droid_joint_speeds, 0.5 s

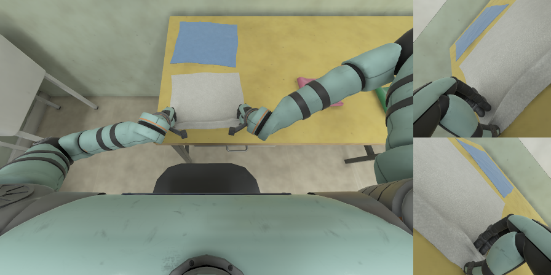R joints 90 51 -116 136 48 -92 152, 375 -137 813, 1 0 -100, 100 3 1, 22, tips 12 17 105, 18 52 105, 4 51 106. L joints 34 46 -58 137 48 -118 118, 362 134 813, 2 0 -100, -100 -3 -2, 22, tips 12 -17 105, 18 -51 106, 4 -52 105. Torso joints 229. Base. Head 0 63. Camera 123 0 1325, 32 0 -95, 0 -100 0

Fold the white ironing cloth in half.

[0.01, 0.01, 0.01, -0.03, 0.00, 0.05, -0.04, 1.00, 0.000, 0.014, 0.002, 0.000, -0.014, 0.000, 0.000, -0.018, 0.000, 0.02, 0.00, 0.02, -0.03, 0.01, 0.03, -0.03, 0.99, 0.000, -0.014, 0.001, 0.000, 0.019, -0.003, 0.000, 0.015, 0.000, 0.000, 0.000, 0.000, 0.000, 0.00, 0.00]
